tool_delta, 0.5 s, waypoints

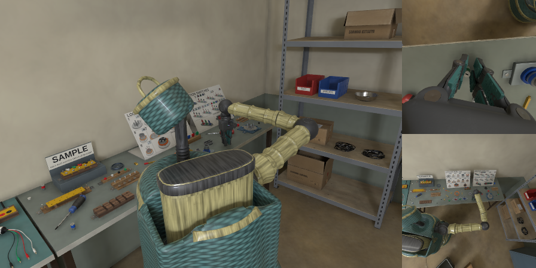R 122 696 1511, 0 100 0, -90 0 -43, 15. Base. Camera 735, -2 39 92, 100 6 0

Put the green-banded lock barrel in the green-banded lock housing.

R503508460500501499494 B500500500
